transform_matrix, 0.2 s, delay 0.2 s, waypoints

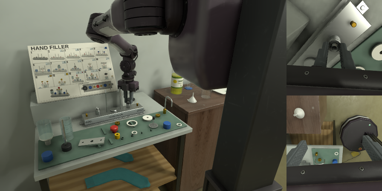R 420 -332 362, -1 0 -100, -96 -26 1, 110. L 571 154 80, 0 0 -100, -68 -73 0, 22. Camera -404 382 531, 88 -28 -39, -31 -95 1
right matrix: 0.263 -0.965 -0.007 0.420 -0.965 -0.263 0.004 -0.332 -0.006 0.006 -1.000 0.362; gripper: 0.110
left matrix: 0.732 -0.681 -0.001 0.571 -0.681 -0.732 0.004 0.154 -0.003 -0.002 -1.000 0.080; gripper: 0.022

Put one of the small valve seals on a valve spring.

left matrix: 0.732 -0.681 0.004 0.539 -0.681 -0.732 0.003 0.122 0.001 -0.005 -1.000 0.100; gripper: 0.042
